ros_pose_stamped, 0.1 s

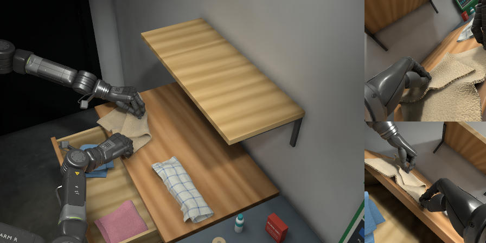R 586 -9 796, 51 19 -84, 79 29 55, 0, tips 15 46 123, 24 48 125, 7 49 125, -10 43 56, -22 42 51. L 689 137 800, 43 -31 -85, -70 49 -52, 0, tips 14 -46 125, 24 -47 125, 7 -53 127, -10 -43 56, -22 -42 51. Base. Camera 348 -911 1771, 32 66 -68, 89 -45 -1
right_pose: {position: {x: 0.5857, y: -0.0087, z: 0.7959}, orientation: {x: 0.550, y: 0.785, z: 0.234, w: 0.164}}
right_gripper: {position: 0.0000}
right_thumb: {thumb_x: 0.0151, thumb_y: 0.0456, thumb_z: 0.1228}
right_index: {index_x: 0.0239, index_y: 0.0476, index_z: 0.1248}
right_middle: {middle_x: 0.0066, middle_y: 0.0485, middle_z: 0.1247}
right_ring: {ring_x: -0.0099, ring_y: 0.0427, ring_z: 0.0559}
right_little: {little_x: -0.0220, little_y: 0.0419, little_z: 0.0510}
left_pose: {position: {x: 0.6886, y: 0.1369, z: 0.8003}, orientation: {x: -0.443, y: 0.854, z: -0.243, w: 0.124}}
left_gripper: {position: 0.0000}
left_thumb: {thumb_x: 0.0139, thumb_y: -0.0456, thumb_z: 0.1246}
left_index: {index_x: 0.0243, index_y: -0.0473, index_z: 0.1247}
left_middle: {middle_x: 0.0071, middle_y: -0.0528, middle_z: 0.1270}
left_ring: {ring_x: -0.0104, ring_y: -0.0430, ring_z: 0.0557}
left_little: {little_x: -0.0219, little_y: -0.0416, little_z: 0.0506}
base: {forward: 0.0000, left: 0.0000, turn_left: 0.000}

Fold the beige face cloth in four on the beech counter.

right_pose: {position: {x: 0.5859, y: -0.0091, z: 0.7928}, orientation: {x: 0.550, y: 0.785, z: 0.232, w: 0.163}}
right_gripper: {position: 0.0005}
right_thumb: {thumb_x: 0.0168, thumb_y: 0.0615, thumb_z: 0.1149}
right_index: {index_x: 0.0200, index_y: 0.0372, index_z: 0.1194}
right_middle: {middle_x: 0.0051, middle_y: 0.0390, middle_z: 0.1192}
right_ring: {ring_x: -0.0100, ring_y: 0.0429, ring_z: 0.0556}
right_little: {little_x: -0.0216, little_y: 0.0419, little_z: 0.0516}
left_pose: {position: {x: 0.6926, y: 0.1361, z: 0.7995}, orientation: {x: -0.442, y: 0.855, z: -0.244, w: 0.123}}
left_gripper: {position: 0.0003}
left_thumb: {thumb_x: 0.0157, thumb_y: -0.0577, thumb_z: 0.1204}
left_index: {index_x: 0.0217, index_y: -0.0412, index_z: 0.1221}
left_middle: {middle_x: 0.0059, middle_y: -0.0437, middle_z: 0.1223}
left_ring: {ring_x: -0.0106, ring_y: -0.0433, ring_z: 0.0556}
left_little: {little_x: -0.0211, little_y: -0.0408, little_z: 0.0512}
